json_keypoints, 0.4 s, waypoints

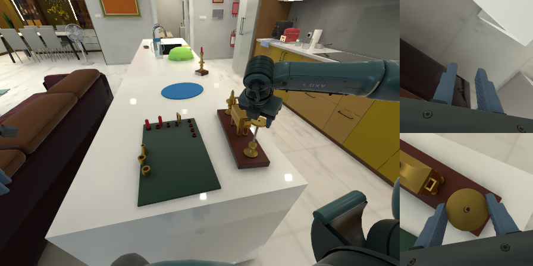R 449 -387 190, 23 -44 -87, -89 -46 0, 53. L 530 361 121, 0 1 -100, -97 -25 0, 27. Base. Head -22 38. Camera 109 -32 487, 73 -29 -62, -37 -93 0
{"right": {"points": [421.3, -334.0, 294.3, 481.8, -370.3, 190.5, 416.6, -404.0, 190.3]}, "left": {"points": [530.2, 360.2, 241.3, 507.4, 355.4, 121.3, 552.5, 367.2, 121.3]}, "base": [0.0, 0.0, 0.000], "head": [-0.383, 0.664]}

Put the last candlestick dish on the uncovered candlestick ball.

{"right": {"points": [420.9, -333.6, 284.6, 477.1, -372.2, 180.9, 420.7, -401.5, 180.7]}, "left": {"points": [529.8, 360.3, 241.3, 507.2, 355.6, 121.3, 552.3, 367.2, 121.4]}, "base": [0.0, -0.2, 0.000]}
